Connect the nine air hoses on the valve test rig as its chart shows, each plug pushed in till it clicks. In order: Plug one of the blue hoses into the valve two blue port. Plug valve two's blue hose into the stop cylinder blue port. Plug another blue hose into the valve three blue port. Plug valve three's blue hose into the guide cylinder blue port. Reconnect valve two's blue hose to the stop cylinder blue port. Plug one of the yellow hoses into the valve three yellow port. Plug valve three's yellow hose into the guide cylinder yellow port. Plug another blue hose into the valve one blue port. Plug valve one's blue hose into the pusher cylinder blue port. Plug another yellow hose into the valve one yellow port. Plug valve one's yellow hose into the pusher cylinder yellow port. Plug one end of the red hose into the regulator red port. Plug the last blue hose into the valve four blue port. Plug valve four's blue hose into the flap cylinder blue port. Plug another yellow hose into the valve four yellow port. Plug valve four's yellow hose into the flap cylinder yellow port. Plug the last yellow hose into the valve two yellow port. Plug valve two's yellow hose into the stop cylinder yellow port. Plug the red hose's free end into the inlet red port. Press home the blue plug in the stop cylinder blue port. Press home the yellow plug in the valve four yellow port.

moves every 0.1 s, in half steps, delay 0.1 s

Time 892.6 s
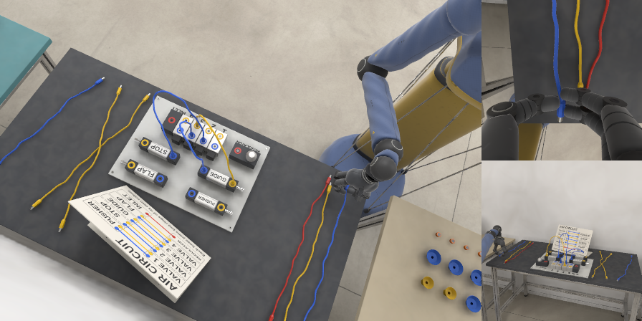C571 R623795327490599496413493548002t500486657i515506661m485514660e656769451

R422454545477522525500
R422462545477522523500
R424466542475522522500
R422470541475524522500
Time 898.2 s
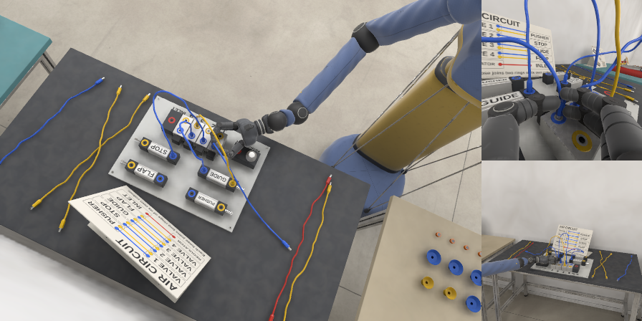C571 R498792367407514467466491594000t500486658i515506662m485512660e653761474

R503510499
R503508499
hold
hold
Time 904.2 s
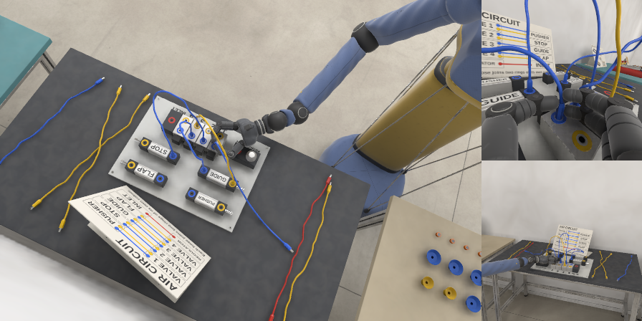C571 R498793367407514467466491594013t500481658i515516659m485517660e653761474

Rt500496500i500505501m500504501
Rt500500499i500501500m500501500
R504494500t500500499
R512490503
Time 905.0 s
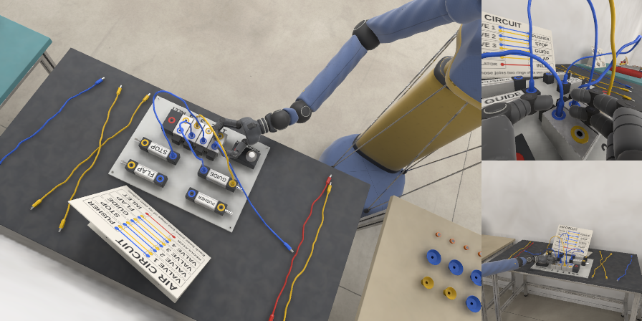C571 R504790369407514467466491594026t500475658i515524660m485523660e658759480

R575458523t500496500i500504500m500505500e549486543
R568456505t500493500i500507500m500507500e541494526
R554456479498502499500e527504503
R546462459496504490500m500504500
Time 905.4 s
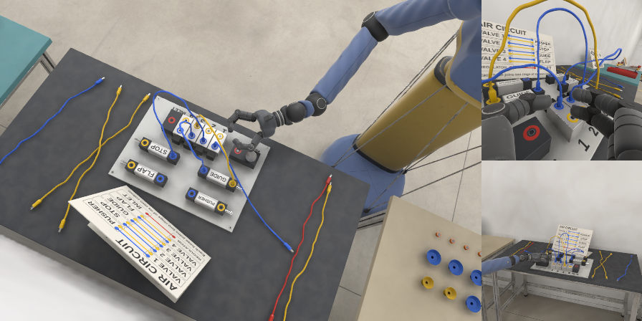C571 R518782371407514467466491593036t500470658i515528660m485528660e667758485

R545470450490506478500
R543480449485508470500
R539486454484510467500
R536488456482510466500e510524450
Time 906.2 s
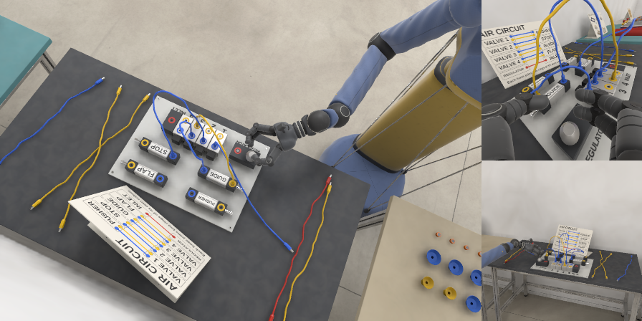C571 R533777352415544472481524595040t500468658i515531660m485531660e674768463

R534498451481512468500
R534500451481514468500e507522422
R534502449482514466500e506520418
R535502448482514466500e506518414
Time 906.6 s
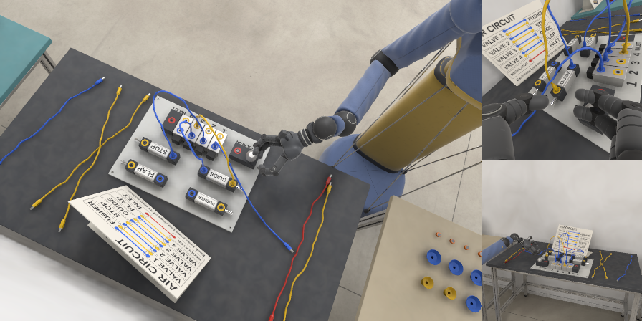C571 R540778342424559472497540592040t500468658i515531660m485531660e676773447

R534504445484512467500e506516409
R535506443484512465500
R535508443487514464500
R536508439489514465500
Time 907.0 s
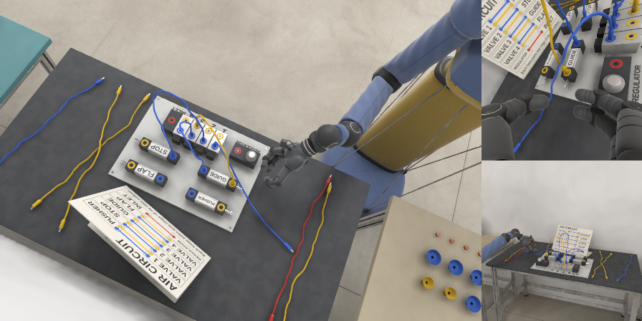C571 R547780330438572470516549586040t500468658i515531660m485531660e677776429

R535510437489512465500
R536512435491512464500
R538514431495514461500
R536514430499514461500
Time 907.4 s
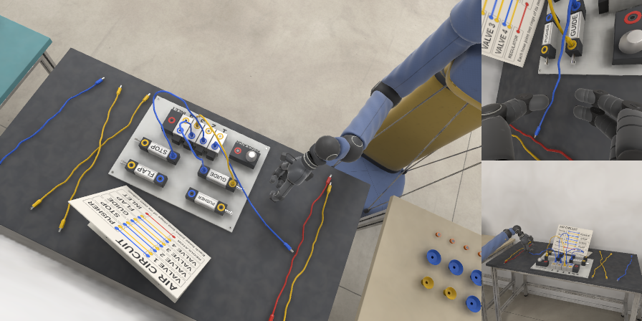C571 R555783317454584470537549579040t500468658i515531660m485531660e667775417

R535518428502512460500e429486442
R535520428507512462500
R536520424511512463500
R532522424515512465500
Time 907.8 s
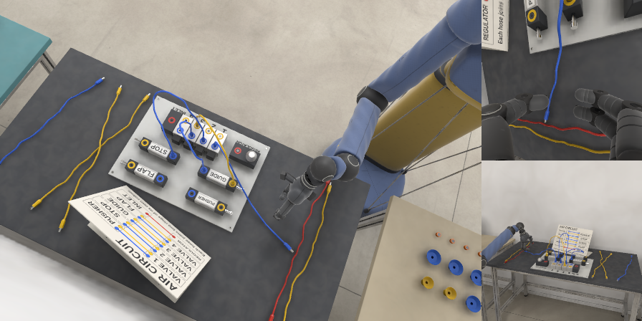C571 R562788302476594476556534575040t500468658i515531660m485531660e650772407

R531526422518512467500
R529528421523514471500
R524530421525514476500
R517532429520510484500
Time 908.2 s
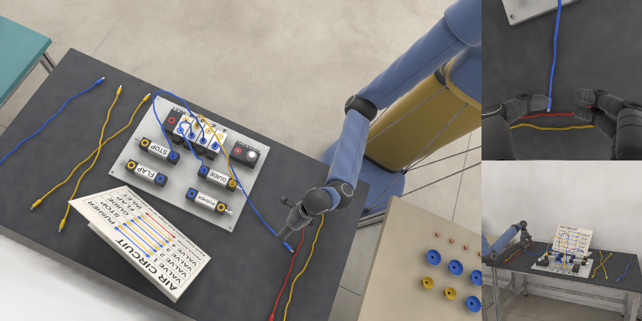C571 R569795286495600492569509572040t500468658i515531660m485531660e635764390

R510532441512506492500
R500530459
R491524475
R493514491
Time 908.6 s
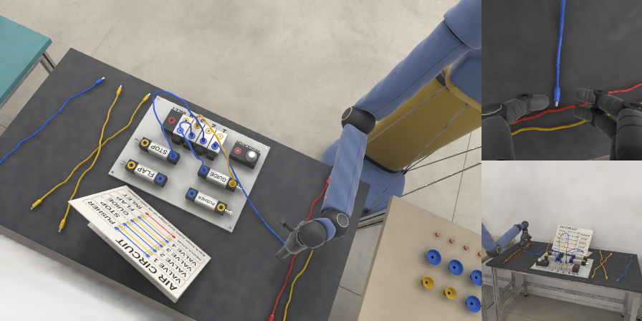C571 R570802275501600500572499569040t500468658i515531660m485531660e634761379

hold
hold
hold
R499506502t500507500i500495500m500495500
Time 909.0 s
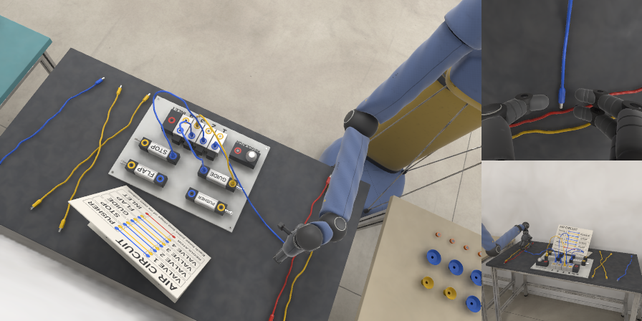C571 R569803274501600500572500569040t500468658i515531660m485531660e635761378

R498514506
R497520507i500495500m500495500
R497520507i500495500m500495500
R498518504t500501500
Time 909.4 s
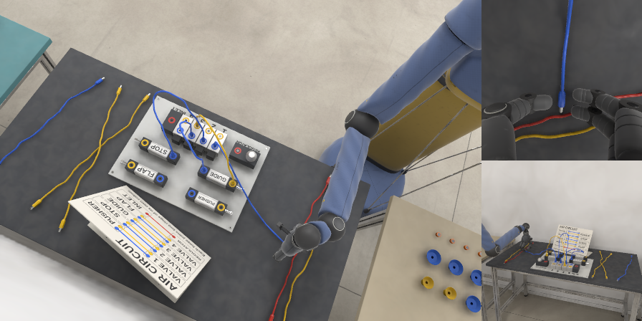C571 R568807275501600500572500569029t500474658i515526660m485526660e637762378

R502518501t500502500
R502514501t500500499i500498499
R504510502t500501500i500499500
R502504501i500498499m500498499
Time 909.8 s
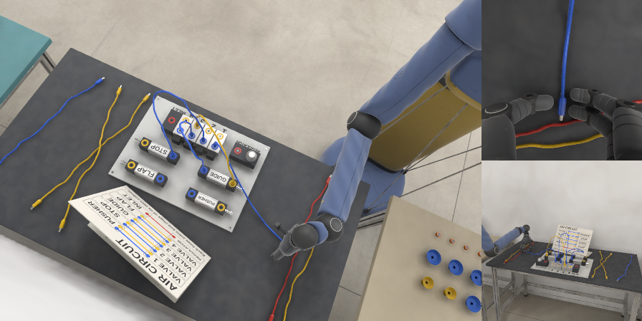C571 R567811275501600500572500569024t500475658i515522660m485523660e639762377

R503502499i500501500m500500501
Rm500500501
hold
Rt500504501i500497501m500496501
Ri500496500m500495500
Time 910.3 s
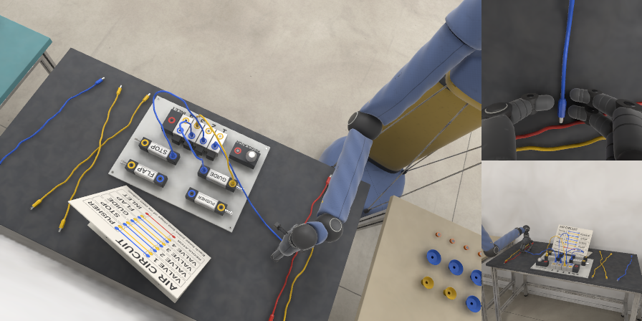C571 R568812275501600500572500569023t500476658i515522660m485522660e639762377

Rt500504500i500496500m500495500
Rt500504500i500495500m500495500
Rm500495500
Rt500503500i500496500m500495500
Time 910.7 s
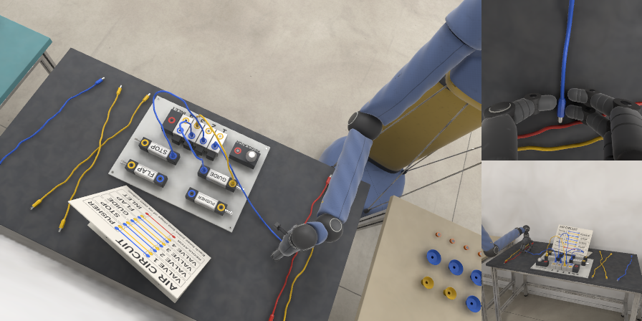C571 R568812275500600500572500569012t500481658i515517660m485516660e639762377

Rt500500501i500495500m500499500
Rt500498500m500501500
Ri500495500
Ri500495500
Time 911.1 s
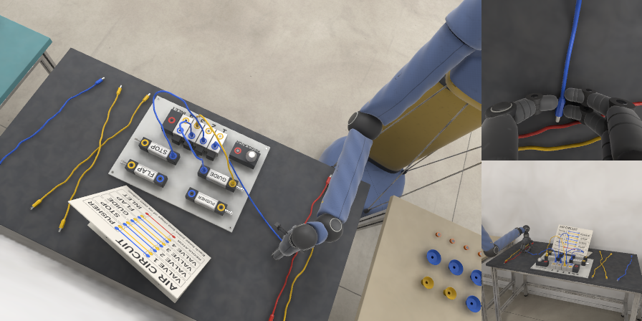C571 R568812275500600499572500569009t500482658i515513660m485514660e639763377

Ri500495500
Ri500495500
Ri500495500
Ri500495500
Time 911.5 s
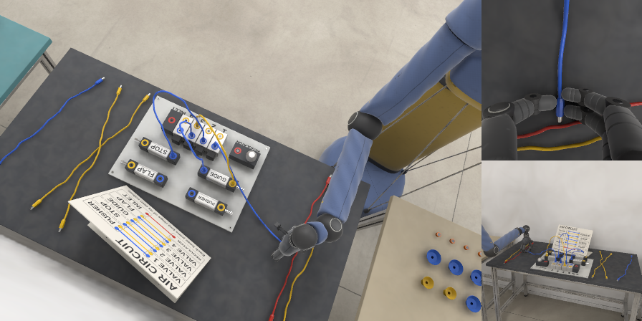C571 R568812275500600500572500569009t500480658i515508660m485515660e639762377

Rt500502500i500499500
Rt500505499i500498499m500497499
Rt500508497i500496498m500495498
Rt500510496i500494497m500493497
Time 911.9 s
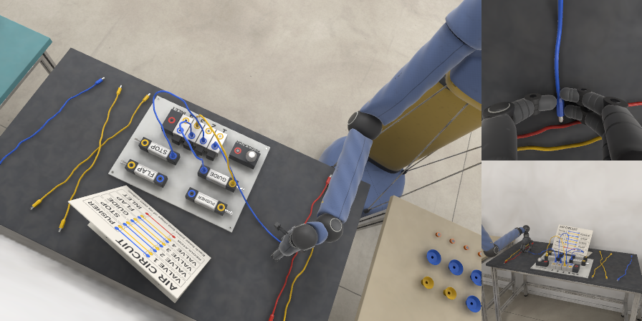C571 R568812275500600500572500569007t500481659i515507660m485515660e639762377

Rm500493497
hold
Ri500493496m500493497
Rt500508496
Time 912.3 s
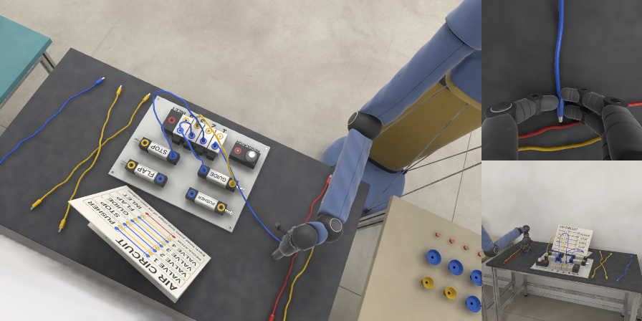C571 R568812275500600500572500569005t500483658i515506660m485514660e639762377

hold
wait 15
R502494501t500510495i500492496m500491497
R502488501t500515491i500487493m500487494
R502482501t500517489i500485491m500485492
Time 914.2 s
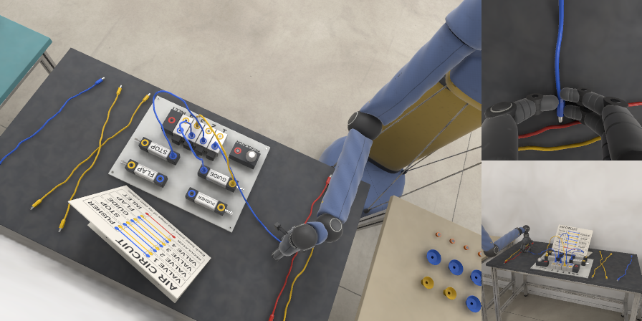C571 R567811275500600500572500569004t500484658i515506660m485514660e638762377

R500474500t500517490
R486460496t500517490m500485492
R469448491i500485491
R444436494495496502500
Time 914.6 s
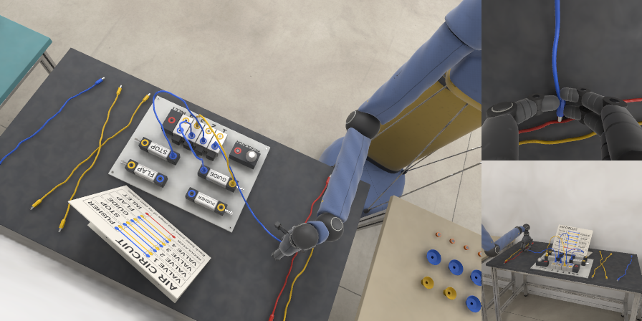C571 R565806274500600499572500569002t500485657i515506660m485513660e634760377

R425426499491490505500
R415430510488482508500
R412436517486476513500
R416446523483476519500
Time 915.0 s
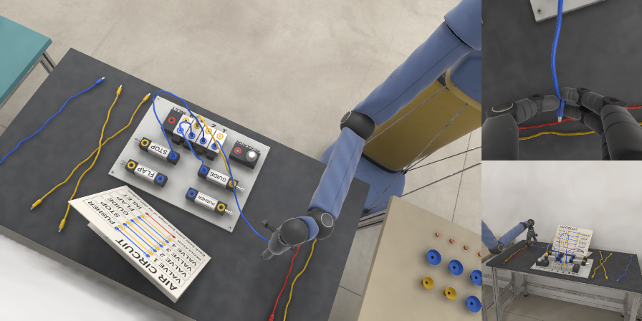C571 R549792275497600492565508576002t500485658i515506661m485513660e629757374

R425456525481476525500
R433466526481478529500
R442472525482480532500
R449476524483484534500
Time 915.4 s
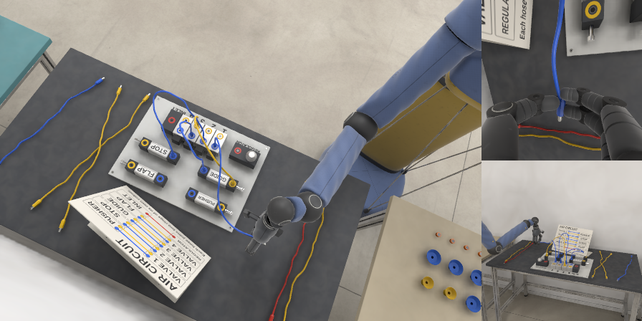C571 R533784279483596478549528583002t500485658i515506661m485513660e637760373

R452480525484486537500
R457482525488490538500e573520492
R460484522492492540500e569518496
R462488523493494543500e564518503
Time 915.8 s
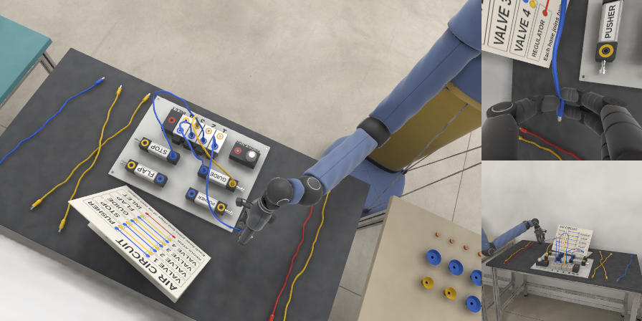C571 R522780284464587466531546583002t500485658i515506661m485513660e651764371

R465488522495494543500e557518509
R467492523497498542500e541518526
R465490520499500543500e527518539
R467494521504502543500
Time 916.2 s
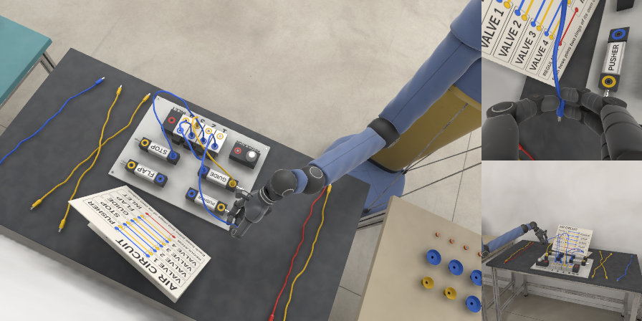C571 R513778288443573462514554583002t500485658i515506661m485513660e659768376

R468494519506504542500
R471494518510506539500
R471494518514508539500
R473496519517512537500
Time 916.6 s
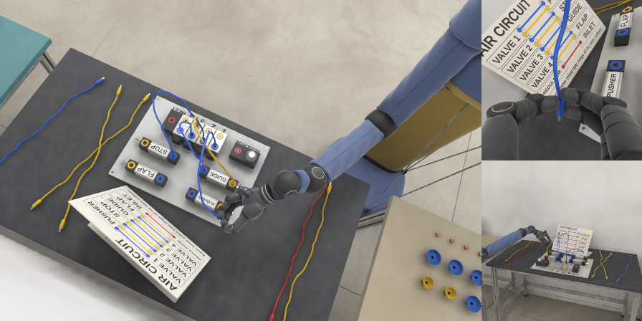C571 R505776293424556468501551586002t500485658i515506661m485513660e657770386

R473496517518514536500
R473498517521516533500e469494506
R473498517522518529500e466490494
R473498519523520527500
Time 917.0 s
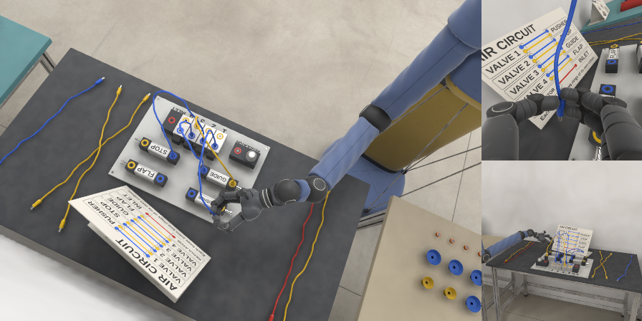C571 R498776297410540483499538592002t500485658i515506661m485513660e652769388

R475500518524522525500
R477500519526524522500
R475500518526524520500
R474502520525526517500
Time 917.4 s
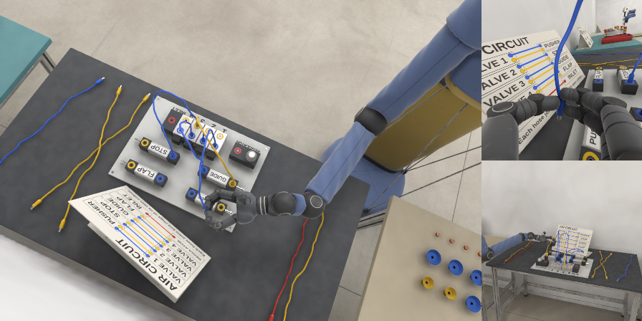C571 R491776301403525503508522597001t500485657i515506661m485513660e646766380

R474504521523530516500
R473504523520532515500
R472506525515534515500
R469510532512534512500t500517490m500484491
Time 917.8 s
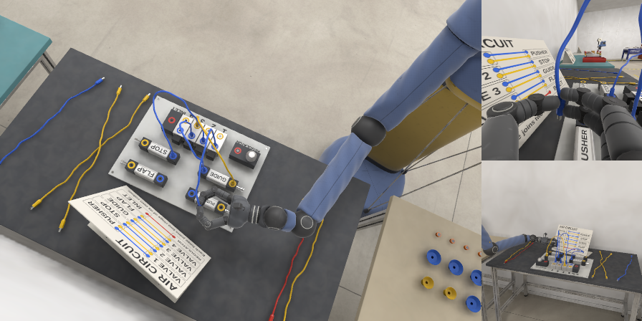C571 R485777307404512526527508596001t500485657i515506661m485513660e637757365

R471514538511532509500
R475522548507520505500e461452442
R482528553e483486489
R492530551
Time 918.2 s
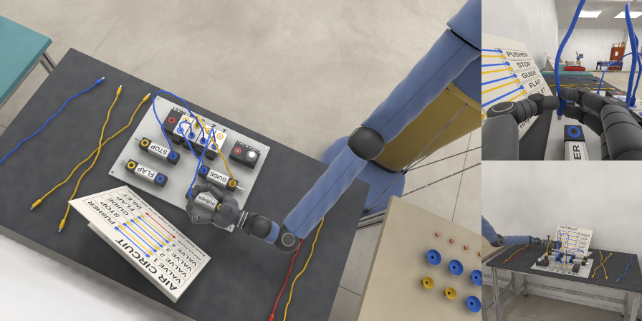C571 R478781316410504543543504590001t500485658i515506661m485513660e631750355

R499522539
R503512519
hold
hold
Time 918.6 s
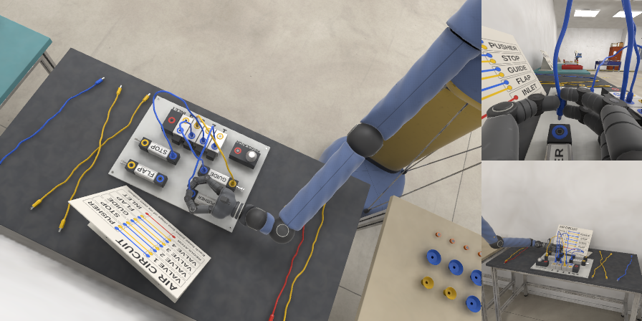C571 R477786322410504542543505590001t500485658i515506661m485513660e631751358

hold
R504496502
hold
hold
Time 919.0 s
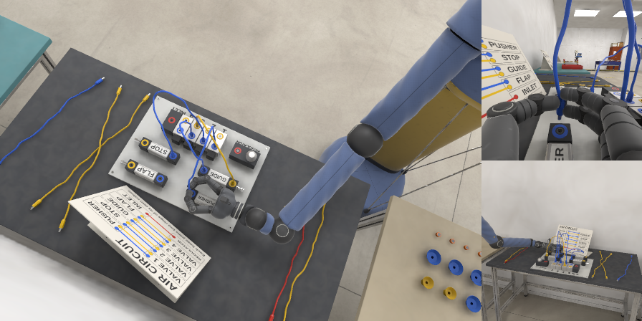C571 R477786322410504543543504590001t500485658i515506661m485513660e631751358

R504494502
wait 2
R504494502
hold
R504498500502500496500
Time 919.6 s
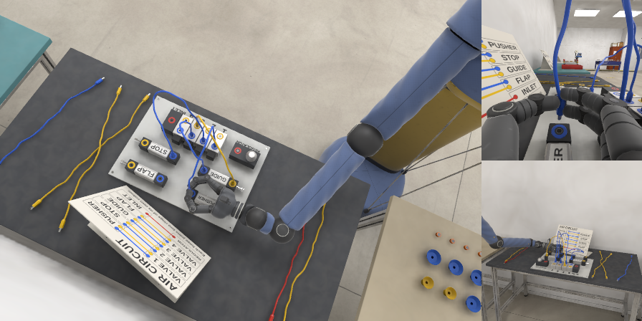C571 R478786323410504543543504590001t500486658i515506661m485513660e631752359

R505502498503500488500
R507502494504500480500
R507504494505500478500
R506504496503500484500
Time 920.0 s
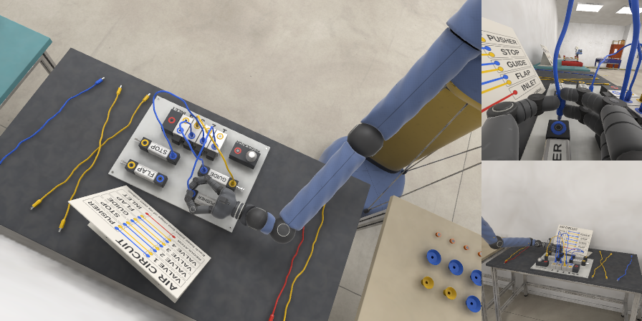C571 R478787322410512543543498590001t500486658i515506661m485513660e632752358

R504508500501500492500
R504510500
R504510502
R504508502
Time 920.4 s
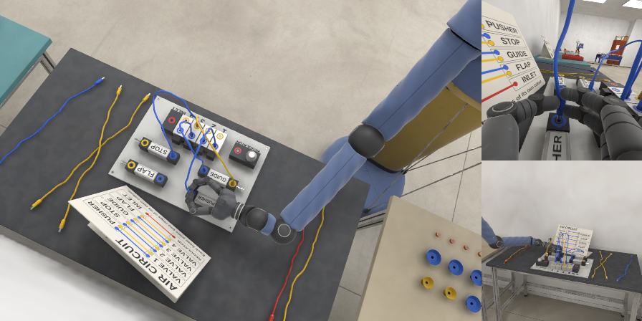C571 R479790321411517543543495590001t500486658i515506661m485513660e632752357

R502508501
R504512502
R504516502
R502518501
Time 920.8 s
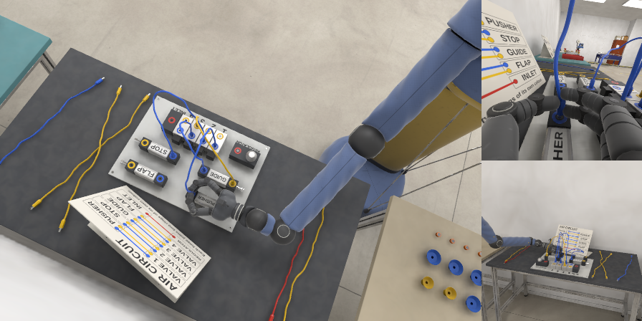C571 R479792321411517543543495590001t500485658i515506661m485513660e632751357

R501520503501500498500
R503520503
R502516501
hold
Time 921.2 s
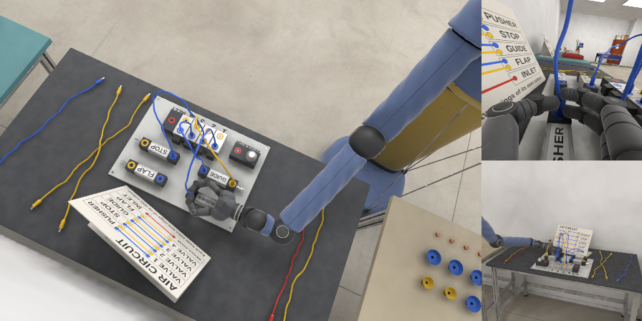C571 R479794321411517543543495590001t500486657i515506661m485513660e631750356

hold
R503510503
R503504503
R503498503
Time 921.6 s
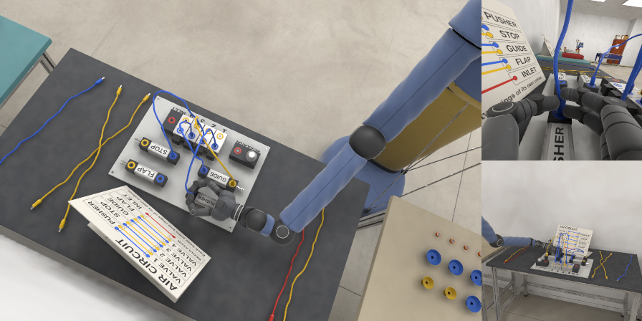C571 R479794321411517543543495590001t500486657i515506661m485513660e632750356

R503494503
R503492503
hold
hold
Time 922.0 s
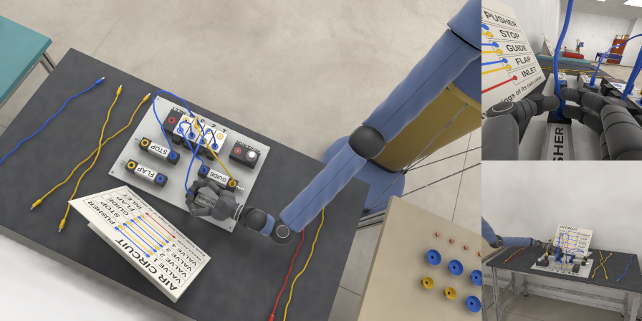C571 R479793321411518543543494590001t500485657i515506661m485513660e632751356

R501498503
R501502503
hold
R501500503m500485492
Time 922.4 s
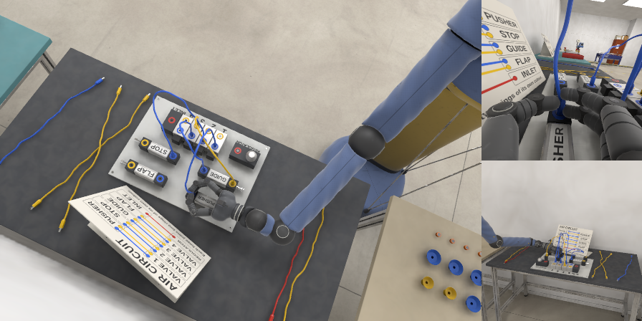C571 R479793321411517543543495590001t500485657i515506661m485513660e632751356

Rt500511493i500492493m500491494
Rt500499499i500506497m500501498
Rt500491502i500513499m500509500
Rt500490503i500514499m500510501
